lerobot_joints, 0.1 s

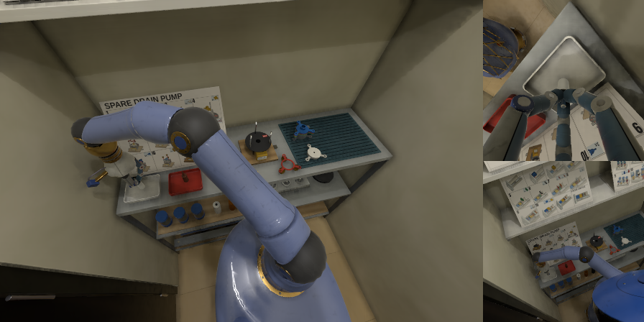R joints -36 49 29 68 -23 68 49, 416 456 77, 0 0 -100, 96 29 0, 1, tips 0 -8 146, 7 4 146, -8 5 146. Torso joints 511. Base. Head -11 55. Camera 12 138 675, 57 -11 -82, -18 -98 0
{"j1.pos": -36.5, "j2.pos": 49.1, "j3.pos": 28.7, "j4.pos": 68.2, "j5.pos": -23.2, "j6.pos": 68.0, "j7.pos": 48.6, "grip.pos": 1, "thumb_x.pos": 0.0, "thumb_y.pos": -8.1, "thumb_z.pos": 146.0, "index_x.pos": 6.7, "index_y.pos": 3.9, "index_z.pos": 146.2, "middle_x.pos": -8.4, "middle_y.pos": 5.1, "middle_z.pos": 145.8, "t1.pos": 511.5, "forward.pos": 0.0, "left.pos": 0.0, "turn_left.pos": 0.0, "pan.pos": -10.6, "tilt.pos": 54.6}

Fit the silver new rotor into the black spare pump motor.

{"j1.pos": -35.5, "j2.pos": 45.6, "j3.pos": 29.1, "j4.pos": 66.4, "j5.pos": -21.4, "j6.pos": 73.0, "j7.pos": 48.1, "grip.pos": 0, "thumb_x.pos": 0.0, "thumb_y.pos": -0.1, "thumb_z.pos": 142.1, "index_x.pos": -3.4, "index_y.pos": -1.4, "index_z.pos": 140.0, "middle_x.pos": 1.8, "middle_y.pos": -0.5, "middle_z.pos": 140.0, "t1.pos": 511.5, "forward.pos": 0.0, "left.pos": -0.2, "turn_left.pos": 0.0, "pan.pos": -10.6, "tilt.pos": 54.6}
